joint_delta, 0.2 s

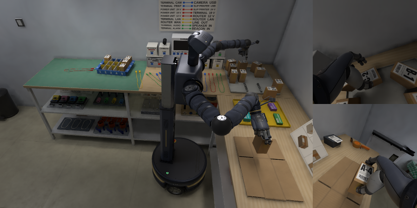R joints 109 64 -104 126 55 -113 135, 483 -373 232, 28 -12 -95, 18 -97 17, 75, tips 15 3 124, 23 94 126, 6 92 125, -10 43 56, -22 41 51. L joints 92 67 -98 42 58 -69 93, 523 790 162, 25 7 -97, 25 -97 0, 63, tips 15 -8 125, 24 -86 126, 7 -86 125, -10 -40 66, -21 -39 59. Torso joints 679. Base. Camera 98 -1245 1091, -19 76 -62, 98 22 -3

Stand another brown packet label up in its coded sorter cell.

R500500500500500499501486t501526498i500491501m500486498r500499500l500500500 L462501490504513532527499t500500500i500500500m500500500r500500500l501500500 B500500500
